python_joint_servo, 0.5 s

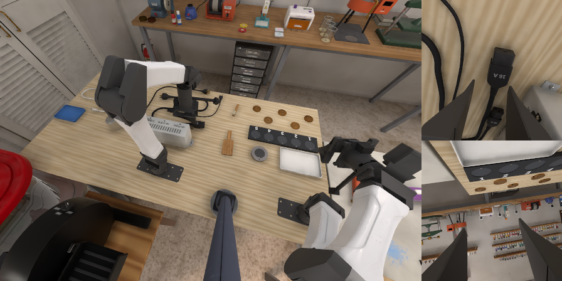R joints -31 -59 152 31 52 -24, 279 -326 128, 87 19 -45, -22 98 -2, 75. L joints 9 1 119 61 95 111, 330 232 50, -1 9 -100, -98 -21 0, 48. Camera -96 20 629, 49 15 -86, 30 -95 0
right.servo_j([-0.538, -1.022, 2.660, 0.539, 0.916, -0.422])
right.gripper.move(0.075)
left.servo_j([0.152, 0.025, 2.072, 1.073, 1.658, 1.935])
left.gripper.move(0.048)

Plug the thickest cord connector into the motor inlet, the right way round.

left.servo_j([0.183, 0.039, 2.202, 0.930, 1.654, 1.975])
